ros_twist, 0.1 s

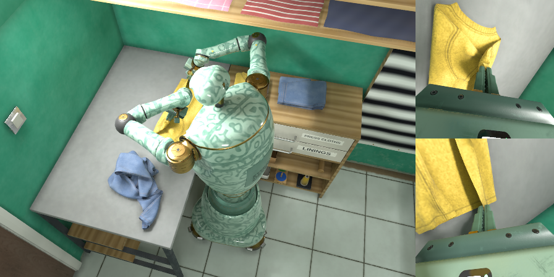R 558 -262 51, 39 15 -91, 85 32 42, 2. L 406 37 100, 38 22 -90, 78 44 44, 3. Base. Camera -455 635 1501, 38 -38 -84, -74 -68 -2

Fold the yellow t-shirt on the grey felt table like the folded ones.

right_twist: {linear: {x: -0.039, y: -0.014, z: -0.023}, angular: {x: 0.10, y: -0.20, z: 0.00}}
right_gripper: {position: 0.002}
left_twist: {linear: {x: -0.089, y: -0.033, z: -0.059}, angular: {x: 0.11, y: -0.17, z: 0.34}}
left_gripper: {position: 0.002}
cmd_vel: {linear: {x: 0.000, y: 0.000}, angular: {z: 0.00}}
